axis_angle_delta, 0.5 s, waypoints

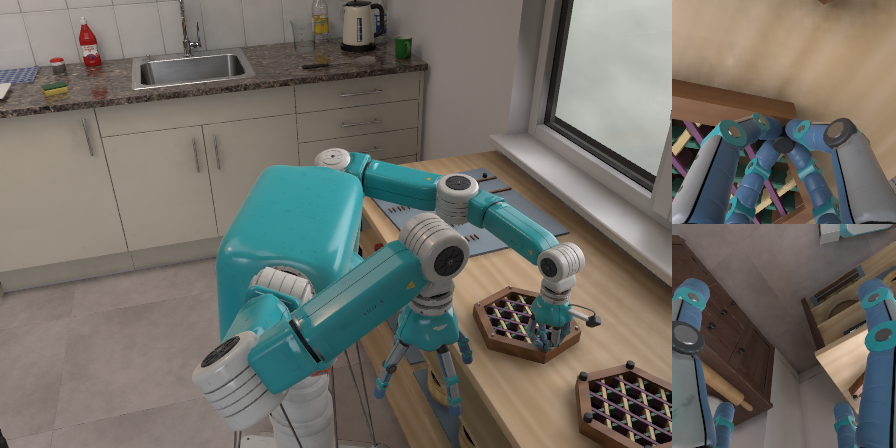R 303 -445 345, 0 0 -100, 83 56 0, 126, tips 0 -73 123, 72 0 123, 0 72 123, -72 0 123. L 567 -17 52, 0 0 -100, 19 -98 0, 10, tips 0 11 122, 12 0 123, 0 -12 123, -12 0 123. Base. Camera 293 -1094 974, -14 85 -51, 99 15 -3

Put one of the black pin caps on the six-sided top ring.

right position: 0.0 0.0 0.0; thumb: 0.0 0.0 0.0; middle: 0.0 0.0 0.0
left position: 0.0 -0.1 -0.5; gripper: 0.0; thumb: 0.0 -0.8 -0.4; index: -1.2 -0.1 -0.6; middle: 0.0 1.2 -0.6; ring: 1.2 -0.1 -0.7
base: 0.0 0.0 0.0
